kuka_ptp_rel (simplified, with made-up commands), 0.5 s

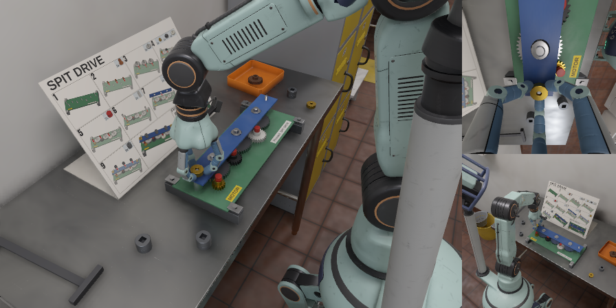R joints -16 -2 117 -4 55 -133, 345 99 955, -1 0 -100, -88 48 1, 23, tips 0 -19 146, 18 10 146, -17 11 146. Torso joints 164. Base. Camera 9 547 1499, 36 -65 -67, -87 -50 1

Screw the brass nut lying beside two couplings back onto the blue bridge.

PTP_REL {A1 0.08, A2 -0.01, A3 -0.01, A4 0.02, A5 0.04, A6 63.39}
GRIP(7.9)
SET_thumb({thumb_x 0.0, thumb_y 3.6, thumb_z -2.1})
SET_index({index_x -5.6, index_y -2.8, index_z -3.5})
SET_middle({middle_x 4.7, middle_y -4.1, middle_z -3.8})
